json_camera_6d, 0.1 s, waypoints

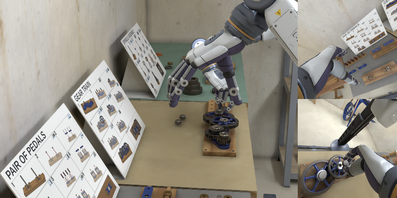R 268 28 1746, 2 94 33, 71 22 -67, 17, tips 15 31 124, 24 63 126, 6 62 125, -10 42 56, -22 42 51. L 108 -1 932, 2 94 33, 99 2 -13, 96, tips 15 12 123, 21 -106 124, 4 -106 125, -13 -107 122, -28 -104 102. Base. Camera 727, -2 -94 -33
{"right": {"position": [0.268, 0.028, 1.746], "rotation": [0.705, -0.248, 0.664, 0.709, 0.221, -0.670], "gripper": 0.017, "thumb": [0.015, 0.031, 0.124], "index": [0.024, 0.063, 0.126], "middle": [0.006, 0.062, 0.125], "ring": [-0.010, 0.042, 0.056], "little": [-0.022, 0.042, 0.051]}, "left": {"position": [0.108, -0.001, 0.932], "rotation": [0.135, -0.331, 0.934, 0.991, 0.025, -0.134], "gripper": 0.096, "thumb": [0.015, 0.012, 0.123], "index": [0.021, -0.106, 0.124], "middle": [0.004, -0.106, 0.125], "ring": [-0.013, -0.107, 0.122], "little": [-0.028, -0.104, 0.102]}, "base": [0.000, 0.000, 0.000]}

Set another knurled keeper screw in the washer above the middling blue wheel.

{"right": {"position": [0.268, 0.045, 1.752], "rotation": [0.712, -0.246, 0.657, 0.701, 0.222, -0.677], "gripper": 0.003, "thumb": [0.016, 0.042, 0.121], "index": [0.023, 0.056, 0.123], "middle": [0.006, 0.058, 0.124], "ring": [-0.010, 0.043, 0.056], "little": [-0.021, 0.041, 0.051]}, "left": {"position": [0.108, -0.001, 0.932], "rotation": [0.135, -0.331, 0.934, 0.991, 0.025, -0.134], "gripper": 0.096, "thumb": [0.015, 0.012, 0.123], "index": [0.021, -0.106, 0.124], "middle": [0.004, -0.106, 0.125], "ring": [-0.013, -0.107, 0.122], "little": [-0.028, -0.104, 0.102]}, "base": [0.000, 0.000, 0.000]}
